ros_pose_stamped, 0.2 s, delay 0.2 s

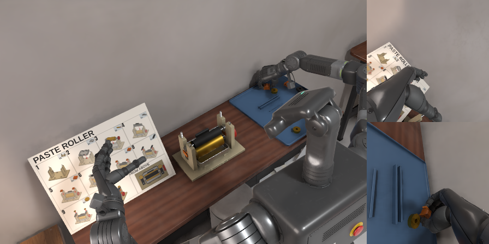R 645 -403 24, 31 -26 -92, 65 76 0, 23, tips 15 28 124, 21 66 126, 4 67 125, -13 61 122, -27 63 109. L 355 365 361, 47 -88 6, -88 -47 -3, 96, tips 15 12 123, 21 -106 124, 4 -106 125, -13 -107 122, -28 -104 102. Base. Camera -253 456 1002, 66 -30 -69, -51 -85 -11
right_pose: {position: {x: 0.6452, y: -0.4035, z: 0.0238}, orientation: {x: 0.338, y: 0.919, z: -0.069, w: 0.192}}
right_gripper: {position: 0.0232}
right_thumb: {thumb_x: 0.0149, thumb_y: 0.0281, thumb_z: 0.1242}
right_index: {index_x: 0.0214, index_y: 0.0658, index_z: 0.1257}
right_middle: {middle_x: 0.0041, middle_y: 0.0667, middle_z: 0.1251}
right_ring: {ring_x: -0.0128, ring_y: 0.0607, ring_z: 0.1216}
right_little: {little_x: -0.0270, little_y: 0.0632, little_z: 0.1093}
left_pose: {position: {x: 0.3550, y: 0.3651, z: 0.3607}, orientation: {x: 0.581, y: -0.361, z: 0.630, w: 0.367}}
left_gripper: {position: 0.0960}
left_thumb: {thumb_x: 0.0150, thumb_y: 0.0120, thumb_z: 0.1231}
left_index: {index_x: 0.0211, index_y: -0.1056, index_z: 0.1242}
left_middle: {middle_x: 0.0040, middle_y: -0.1062, middle_z: 0.1253}
left_ring: {ring_x: -0.0126, ring_y: -0.1069, ring_z: 0.1215}
left_little: {little_x: -0.0282, little_y: -0.1044, little_z: 0.1022}
base: {forward: 0.0000, left: 0.0000, turn_left: 0.000}

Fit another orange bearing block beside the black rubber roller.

right_pose: {position: {x: 0.6456, y: -0.4028, z: 0.0304}, orientation: {x: 0.338, y: 0.919, z: -0.069, w: 0.192}}
right_gripper: {position: 0.0079}
right_thumb: {thumb_x: 0.0161, thumb_y: 0.0354, thumb_z: 0.1224}
right_index: {index_x: 0.0213, index_y: 0.0607, index_z: 0.1238}
right_middle: {middle_x: 0.0037, middle_y: 0.0632, middle_z: 0.1244}
right_ring: {ring_x: -0.0129, ring_y: 0.0591, ring_z: 0.1216}
right_little: {little_x: -0.0270, little_y: 0.0617, little_z: 0.1093}
left_pose: {position: {x: 0.3549, y: 0.3652, z: 0.3607}, orientation: {x: 0.581, y: -0.361, z: 0.630, w: 0.367}}
base: {forward: -0.0002, left: 0.0000, turn_left: 0.000}
